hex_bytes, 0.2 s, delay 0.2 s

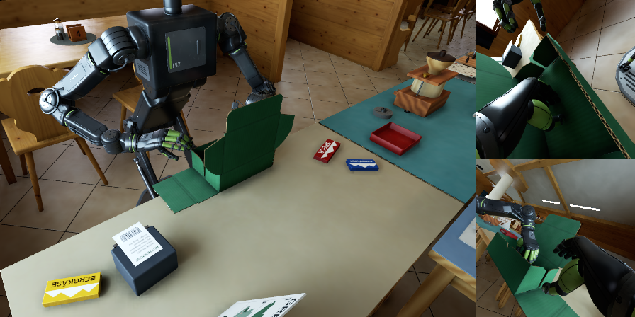R -151 630 837, 81 58 2, 58 -81 -8, 71, tips 15 4 124, 21 89 126, 4 90 125, -12 90 121, -27 92 108. L 42 717 902, 18 98 -8, 75 -8 66, 27, tips 15 -25 124, 21 -66 125, 4 -68 125, -13 -69 122, -28 -71 109. Base. Camera 1517, 4 62 79, 100 -6 0

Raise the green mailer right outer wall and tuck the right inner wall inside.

7BF5EB78367974584C4538008008008008008008008008008008008008008008008028057FF800800800A778008008007FF7EC7FB800800800800800800800800800800800800
